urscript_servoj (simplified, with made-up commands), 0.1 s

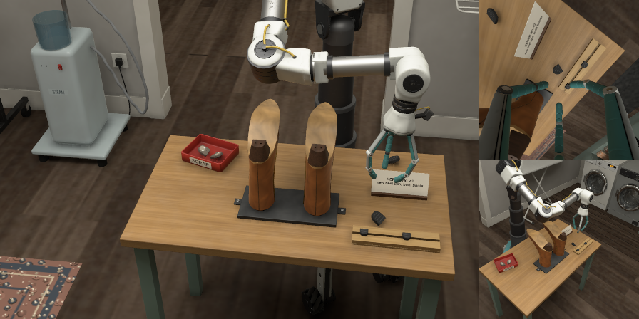R joints 55 34 -66 98 61 -104 89, 561 -185 183, -6 -12 -99, 85 -53 1, 52, tips 0 -33 199, 28 16 199, -28 16 199. Torso joints 467. Base. Camera 1677 -1037 1244, -75 30 -59, 40 92 -4
servoj([0.9518, 0.5892, -1.1518, 1.7137, 1.0577, -1.8077, 1.5489])
rq_move(179)
set_thumb([0.000, -0.033, 0.199])
set_index([0.028, 0.016, 0.199])
set_middle([-0.028, 0.016, 0.199])
set_torso([0.467])
set_base([0.000, 0.000, 0.0000])

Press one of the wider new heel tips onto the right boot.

servoj([1.0041, 0.3800, -1.2812, 1.2653, 1.1462, -1.7868, 1.3922])
set_thumb([0.000, -0.032, 0.199])
set_index([0.029, 0.017, 0.199])
set_torso([0.466])
set_base([0.000, 0.000, 0.0003])
